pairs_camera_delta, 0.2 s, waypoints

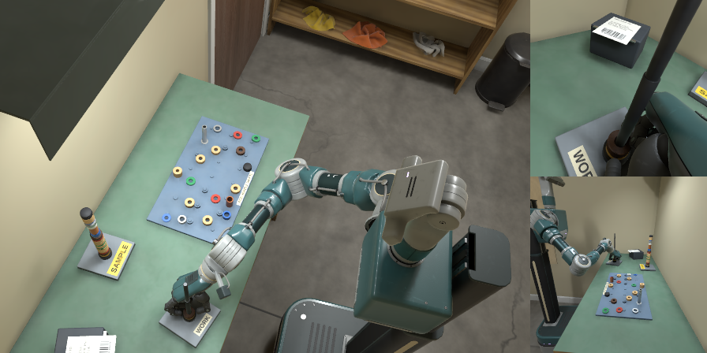R -200 363 1284, -4 82 57, -99 6 -15, 22, tips 17 21 107, 17 73 108, 6 43 73, -10 41 64, -21 39 59. Camera 1332, 10 -52 -85

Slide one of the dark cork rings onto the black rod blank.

position x=-2 y=-39 z=+9 rotation rx=+0.0 ry=+0.1 rz=-0.1 grip=+3 thumb thumb_x=+0 thumb_y=-2 thumb_z=+0 index index_x=+0 index_y=+1 index_z=+0 middle middle_x=+0 middle_y=+0 middle_z=+2 ring ring_x=+0 ring_y=+0 ring_z=+1 little little_x=+0 little_y=+0 little_z=+0
